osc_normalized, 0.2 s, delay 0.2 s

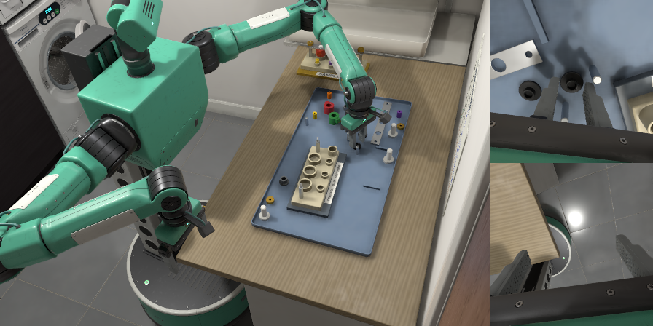R 441 -372 246, 0 0 -100, 0 -100 0, 110. L 593 311 31, 0 0 -100, -38 -93 0, 31. Base. Camera 956 -796 1161, -42 56 -72, 86 49 -12

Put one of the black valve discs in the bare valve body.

[0.000, 0.000, 0.000, 0.000, 0.000, 0.000, -1.00, 0.000, 0.000, 0.000, 0.000, 0.000, 0.000, 0.43, 0.000, 0.000, 0.000]
